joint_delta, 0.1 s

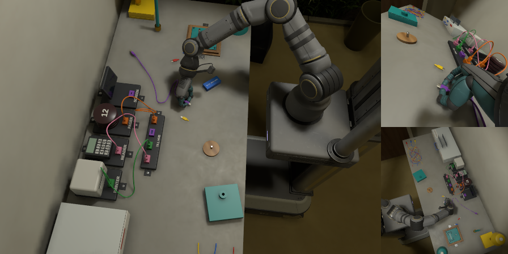R joints 50 55 45 96 6 46 -74, 478 10 3, -25 16 -96, 54 84 0, 1, tips 13 29 91, 16 46 92, 5 38 52. Torso joints 542. Base. Camera 437 622 1047, 2 -44 -90, -99 -12 4

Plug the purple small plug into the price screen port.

R498506496497500502502499t503511495i502490495m500500499 B500500500
